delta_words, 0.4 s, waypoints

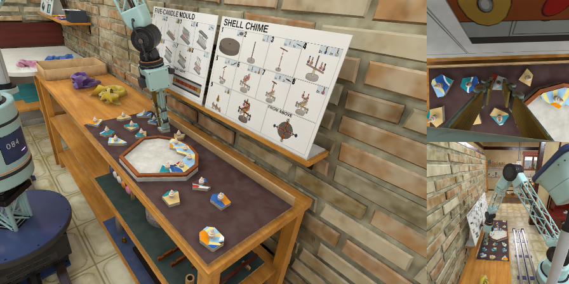R -179 475 1018, 14 99 8, 50 0 -87, 28. Base. Camera 522, 3 48 88, 100 -7 0

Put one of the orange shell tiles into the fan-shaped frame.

R up 1 tipaway 0 close 28 B500500500
